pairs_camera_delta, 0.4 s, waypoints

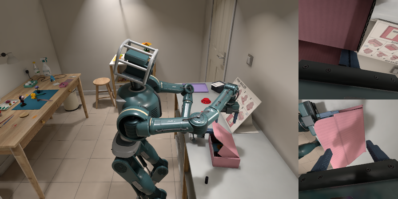R 452 126 1136, 5 87 49, 99 2 -14, 90. L 443 214 1283, 99 7 -13, 15 -49 86, 2. Base. Camera 935, -5 -87 -49

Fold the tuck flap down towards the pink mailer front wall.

R: position x=-5 y=+31 z=+15 rotation rx=+0.0 ry=+0.9 rz=+0.5 | L: position x=+0 y=+0 z=+0 rotation rx=-0.3 ry=+0.1 rz=-0.1 grip=-2 | base forward=+0 left=+0 turn_left=+0.0
